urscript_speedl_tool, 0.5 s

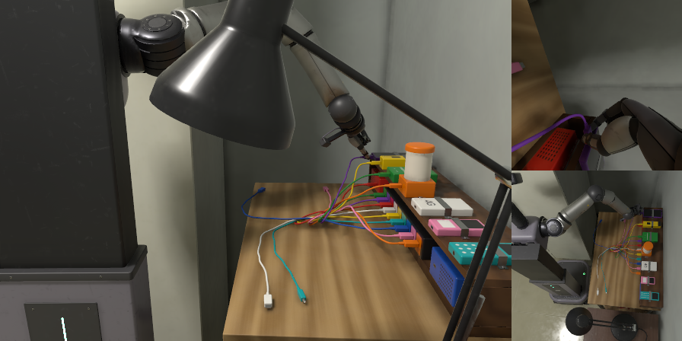R 307 287 1153, 55 83 4, 6 -9 99, 3, tips 13 27 104, 14 48 105, 6 38 53, -8 36 47. Base. Camera 392, 0 28 96, 100 1 0

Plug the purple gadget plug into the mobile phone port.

speedl(in_tool([0.005, 0.003, -0.070, 0.01, 0.05, 0.09]), a=5)
rq_move(215)
set_thumb([0.000, -0.012, 0.001])
set_index([-0.003, 0.020, 0.001])
set_middle([0.000, -0.002, 0.010])
set_ring([0.000, -0.001, 0.007])
set_base([0.000, 0.000, 0.000])
